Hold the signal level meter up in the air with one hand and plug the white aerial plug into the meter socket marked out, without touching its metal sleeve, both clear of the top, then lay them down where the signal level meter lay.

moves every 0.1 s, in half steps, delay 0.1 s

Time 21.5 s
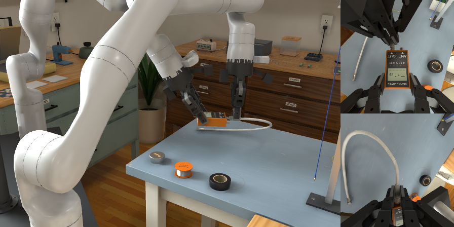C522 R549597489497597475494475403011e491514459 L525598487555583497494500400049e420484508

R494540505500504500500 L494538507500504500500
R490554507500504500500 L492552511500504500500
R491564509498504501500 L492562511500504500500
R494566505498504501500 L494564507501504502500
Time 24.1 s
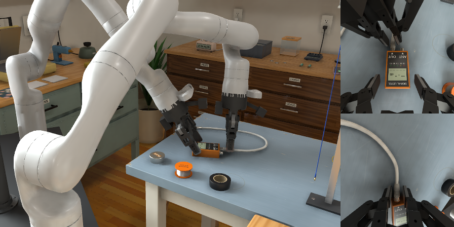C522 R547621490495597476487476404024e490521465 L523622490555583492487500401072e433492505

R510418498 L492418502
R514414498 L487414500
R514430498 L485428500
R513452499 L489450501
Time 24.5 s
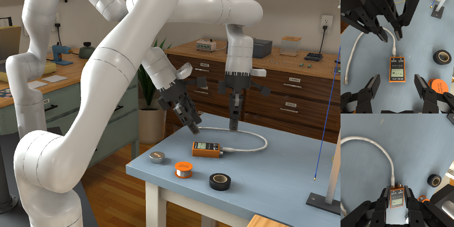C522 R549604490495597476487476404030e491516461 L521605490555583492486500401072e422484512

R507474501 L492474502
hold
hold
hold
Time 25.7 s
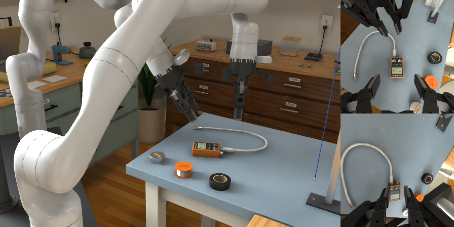C522 R550597490495597476487475404030e494517460 L519598490555583492486500401072e417481515

done
